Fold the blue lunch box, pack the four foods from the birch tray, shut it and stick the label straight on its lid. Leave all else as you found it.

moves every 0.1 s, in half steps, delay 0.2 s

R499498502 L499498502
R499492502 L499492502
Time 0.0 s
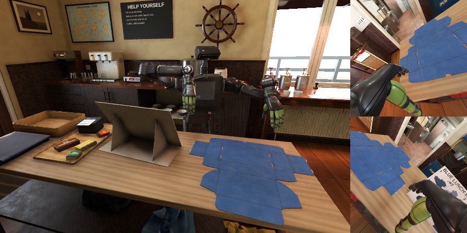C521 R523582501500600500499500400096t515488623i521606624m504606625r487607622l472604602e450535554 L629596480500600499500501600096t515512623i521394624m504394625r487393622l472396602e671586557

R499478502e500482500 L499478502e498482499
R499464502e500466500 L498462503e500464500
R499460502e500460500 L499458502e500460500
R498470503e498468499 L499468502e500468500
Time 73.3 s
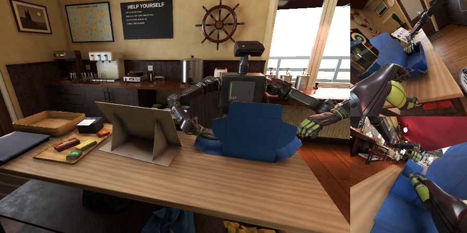C521 R562626466549587499583453470029t554604575i527643597m504653602r482644598l460624582e498585542 L657604447471595508596529501056t515489624i521418625m504418625r487417621l473415609e726591503

Rt506495504 L450494511506516510500
Rt507496503 L446488510509516517500
Rt507496502l499497504 L443494511510516522500
Rt505496503 L445504512510514527500m500499500
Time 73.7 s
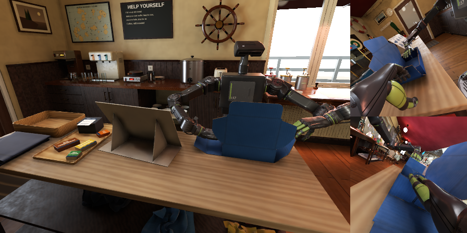C521 R562626466549587499583452470030t556604575i527643597m504653602r482644598l461624583e498585542 L648603449464592515593537493056t515489624i521418625m504418625r487417621l473415609e719595498

Rl499496505 L452510512511512529500
Rt504496503 L457514510513508530500
Rl498496505 L456518512511504529500m501499500
L451518513507500520500
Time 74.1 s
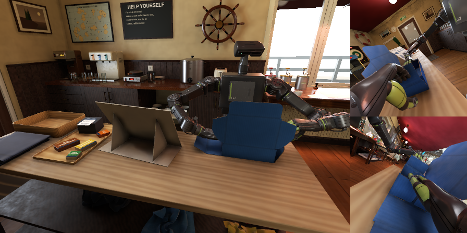C521 R562626466549587499583452471030t556603575i527643597m504653602r482644598l461623585e497585542 L637605452448581527582557489056t515489624i521418625m504418625r487417621l473415609e711603497

Rt504497503l498497503 L443516516502500504500e479516500
Rt504496503l498496504 L438516515497502489500e481502489
Rl498493507 L436518516494504478500m500499501e475494479
Rt502497503l498498502 L445518515494504478500m499498502e478492478
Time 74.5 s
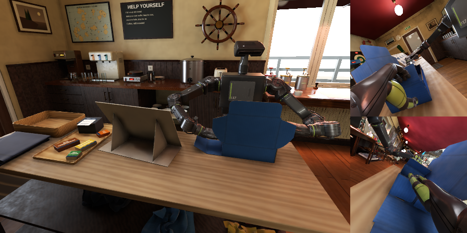C521 R562626466549587498583452471030t557603574i527643597m504653602r482644598l461622587e497584542 L625608455443577529578562490055t515489624i521418625m505419624r487417621l473415609e706607497

L471510506
Rt507496502l498500498 Lm499500501
Rt506496502l498500499 L499500497
Rt505496502l498499499 Lt500499500m499501500
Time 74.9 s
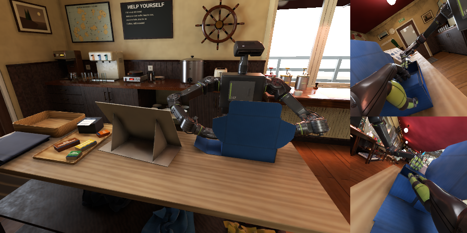C521 R562626467549587498583452471031t558603574i527643597m504653602r482644598l460621588e497584542 L619610457451583528583554487057t515489624i521418625m504416626r487417621l473415609e703606495

Rt503497503l498499499 L499502497501500498500i500505500m500501500r500505500l500505500
Rt501498503l498499498 L498506492501502494500
Rt500498504 L496512486502502488500i500505500m500501499r500501500l500505500
Rt501497504l498499498 L498514487503502486500i500505500r500499500l500505500
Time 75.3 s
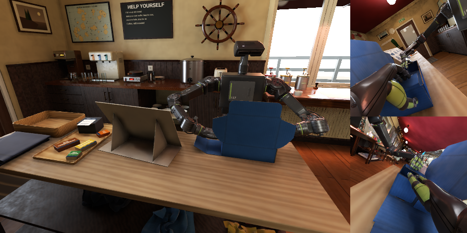C521 R562626467549587498583452471030t558603573i527643597m504653602r482644598l460622586e497584542 L619611457454584529585552486055t515489624i521422625m504417626r488419621l473420609e703606494

Rt499497504l499499499 L501512494503502486500i500505500l500505500
Rt499498505l500500499 L503512499503502486500t500493500i500503500m500502500r500501500l500502500
Rt501497504l500499501 L502512501503502486500t500492500r500501500
Rt502497504 L502512501503504486500t500492500i500503500m500503500l500501500
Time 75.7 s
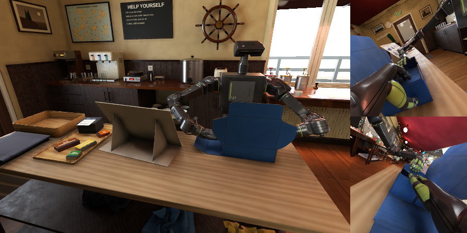C521 R562627466549587499583453470029t553605574i527643597m504653602r482644598l459622583e498585542 L619614455463587532589543486050t515486624i521425625m504418625r488418621l473424609e700604491

Rt501496505l500499502 L502512501502504485500t500494500i500504500m500504500r500501500l500501500
Rt500497505 L502512501503504486500t500495500i500505500m500504500l500501500
Rt500498504l500499503 L503512499503504486500t500495499i500505499m500504500
Rt500498503 L503512499503504486500t500495499i500506499m500504500r500501500
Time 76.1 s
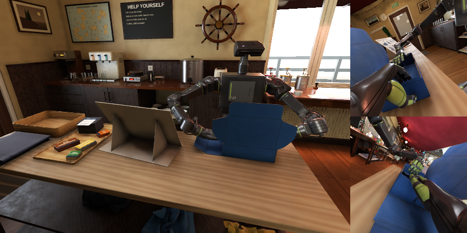C521 R562627466550587499583453470029t551605575i527643597m504653602r482644598l460623583e498585542 L620616455472590534592535485039t515479624i521427626m504422625r488419621l473424609e698602489

L502512501503504486500t500494499i500507499m500504500
Rt502497502l500498503 L503510499502504488500t500494499m500504499r500501500l500501500
Rt505497502l500498503 L504510498502504488500t501494499i500506499m500504499r500501500
Rt505497502l500498504 L504506500500502491500t501493499i500507499m500504500
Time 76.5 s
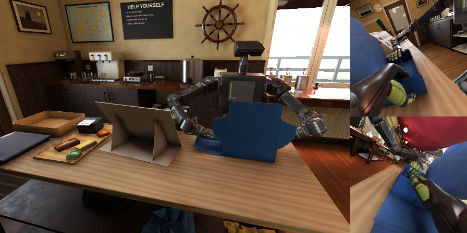C521 R562627466549587499583452471028t548605575i527643597m504653602r482644598l460624583e498585542 L621619455483591537595525482027t515472623i521433625m504427625r488420621l473424609e696600486

Rt504498502 L506504501t500494499i499507499r500502500l500501500
Rt502498502 L507504499t500493499i499509499m500503500
Rt501499501l499496505 L507504499t500492498i499511498m500504499r500502500
L507504499t501492498i500512497m500505499r500502500l500501500
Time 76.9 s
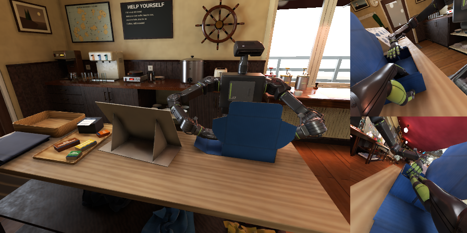C521 R562626466549587497583452471029t550605576i527643597m504653602r482644598l461626582e497585542 L621620455486592538596522482021t516468623i521433625m504430625r488422621l473425609e695599486

Lt501491498i500514497m500506499r500502500
Rt502499501l499496505 L504502500t501491497i500514496r500502500
Lt501489497i499515496m500506499r500503500l500501500
Rl498496505 Lt501487496i499516495m500506498
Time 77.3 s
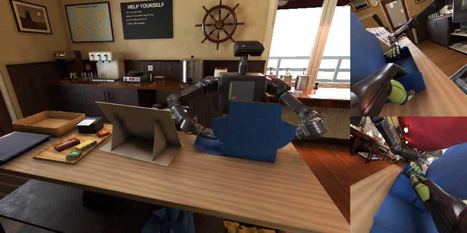C521 R562626466549587497583452472028t549605575i527643597m504653602r482644598l460625583e497585542 L622620455486592538596522482017t516465623i521435626m504432625r488424622l473426609e696599486

Rt502499500 Lr500503500l500501500
Rl499495506 Lt501486495i499516495m501506498r500503500l500502500
Rt502500500l499494506 Lt501485494i499517494r500503499
Rt503499500 L504502500504500500500t501483494i499518494m501507498r500503499
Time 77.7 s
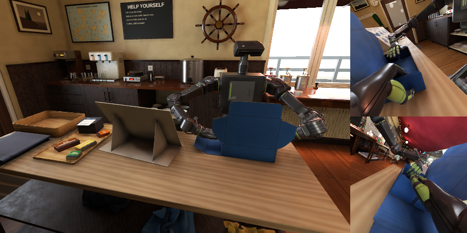C521 R562626466549587497583452472028t548605574i527643597m504653602r482644598l459625583e497585542 L622620455486592538596522482015t516465622i521436625m504434625r488428621l473427609e696599486

Rt502500501 L504508500515500497500t501483493r500503500
Rt502499501l500495504 L505514499524500495500t501482493i500519494m500507498r500502500l499501500
Rl500495505 L505522499526498492500t502480492r500502500
Rl501495505 L508528498526496492500t503478491i500518493r500503500l499502500
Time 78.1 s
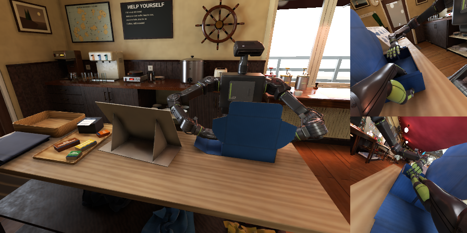C521 R562627467549587497583452471027t549606574i527643597m504653602r482644598l459621586e497585542 L622620455489588545596522482013t515465623i521439625m504436624r488431621l473428609e693598485

L508530498t503476490i499516494m500505498
Rt502498502 Lt504475489i499515494
Rt503498502 Lt504474488m500502499r500503500l500502500
Rl501497504 Lt504474488m500502499
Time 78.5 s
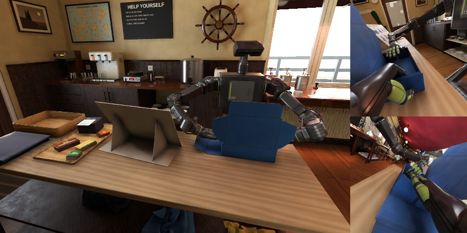C521 R562627467549587497583452471027t548606574i527643597m504653602r482644598l460620587e497585542 L622620455491588547596520481007t515464622i521444624m504441623r488433621l473428609e691598483

Lt504474488i498514494r500503499
Rt503498502l501498503 L507530499523490497500t504473488r500503499l499502500
L505532499524490498500t504472487m500501500r500503499
Rt504498501l500498502 L506534497525490496500t504471486i499514493
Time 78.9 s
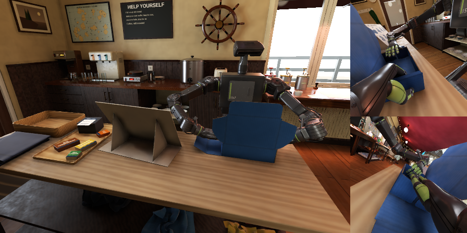C521 R562626467549587497583452471028t549606574i527643597m504653602r482644598l460621587e497585542 L622620455492588547596520480005t515463622i521445624m504443622r488437620l473429609e690597483

Rl500499502 L506538497525488496500t505470485i500515493r500502500l500502500
Rl500499501 Lt505470484i500516492m500502499
Rl500499501 Lt505469484r500502500
Rl499499501 Lt505469483i499517492r500502500
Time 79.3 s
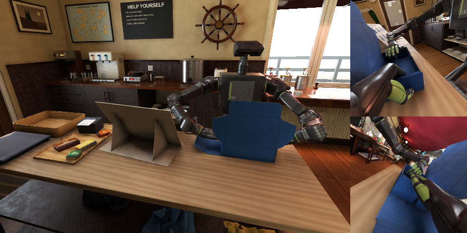C521 R562626467549587498583452471027t549606574i527643597m504653602r482644598l461622586e498585542 L622620455493588547596519479004t516463622i521444624m504443622r488439620l473430609e689597483

Lt505468483r500502500l499502500
Rt504497502 Lt505467482i498518491m500503499r500502500
L507538499528488495500t503472486i495514493m500501499
Rt504497503l499497503 L507540499531488495500t502476489i494511495m500499500
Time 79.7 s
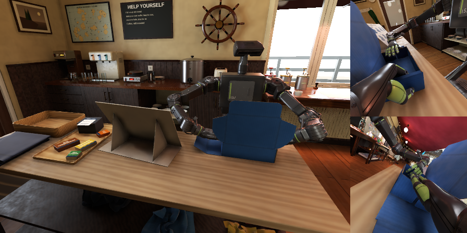C521 R562627467549587498583452471027t548606574i527643597m504653602r482644598l461624584e498585542 L622621455492588547596519479004t517463622i527445624m504443622r488442620l473430609e690597483

Rt504498503l498497503 Lt501480492i494509496m500498501
Rt503498503l498497503 Lt501483493i497508496m500498501
Lt501485495m500498501
Lt501487495i499507497r500499501
